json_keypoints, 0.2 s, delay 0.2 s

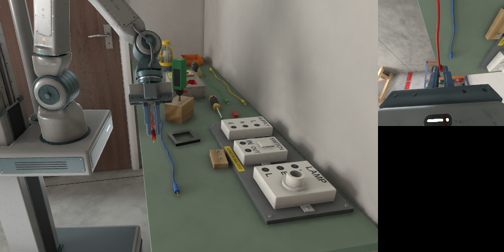R 385 -239 130, 7 -53 -85, 99 12 1, 10. Base. Camera 463 -960 482, 2 90 -43, 100 -2 -1
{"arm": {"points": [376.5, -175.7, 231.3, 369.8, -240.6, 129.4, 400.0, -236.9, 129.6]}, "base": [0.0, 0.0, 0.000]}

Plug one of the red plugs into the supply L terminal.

{"arm": {"points": [385.8, -221.4, 345.3, 380.2, -250.4, 228.6, 400.0, -247.8, 228.7]}}
